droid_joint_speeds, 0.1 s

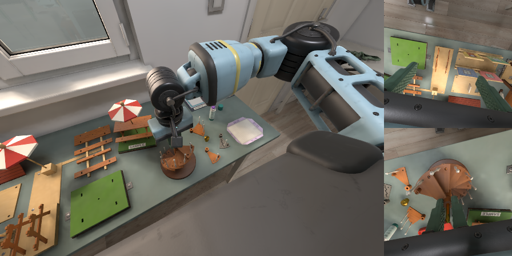R joints 124 29 -99 115 -86 82 -99, 422 -85 144, 0 0 -100, -7 100 0, 14. L joints 40 113 5 130 119 -89 38, 324 389 291, 0 0 -100, 0 100 0, 110. Torso joints 403. Base. Head -26 51. Camera 183 -33 522, 56 -27 -78, -43 -90 0

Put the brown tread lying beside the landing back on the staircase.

[-0.03, -0.01, -0.02, -0.02, -0.03, -0.02, -0.01, 0.92, 0.00, 0.00, 0.00, 0.00, 0.00, 0.00, 0.00, 0.00, 0.000, 0.000, 0.000, 0.00, 0.00, 0.00]
